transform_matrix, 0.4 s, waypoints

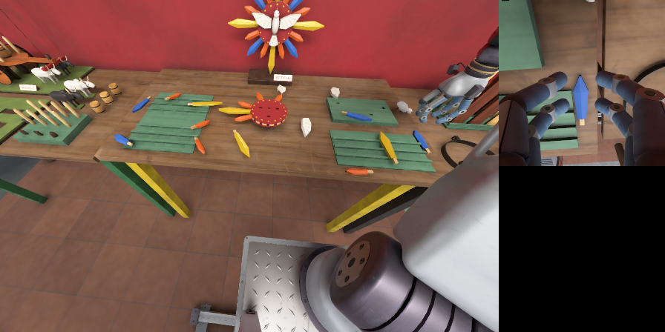R 846 -394 912, 0 -2 -100, -4 -100 2, 32, tips 19 -24 147, 18 24 147, -18 24 147, -18 -24 147. Base. Camera 306 197 1299, 56 6 -83, 10 -100 0
matrix: 0.999 -0.041 0.003 0.846 -0.041 -0.999 -0.024 -0.394 0.004 0.024 -1.000 0.912; gripper: 0.032; thumb: 0.019 -0.024 0.147; index: 0.018 0.024 0.147; middle: -0.018 0.024 0.147; ring: -0.018 -0.024 0.147
base: 0.000 0.000 0.000

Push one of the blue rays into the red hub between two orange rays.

matrix: 0.999 -0.041 0.009 0.848 -0.041 -0.999 0.003 -0.391 0.009 -0.003 -1.000 0.860; gripper: 0.017; thumb: 0.019 -0.015 0.145; index: 0.018 0.012 0.144; middle: -0.018 0.012 0.144; ring: -0.018 -0.012 0.144
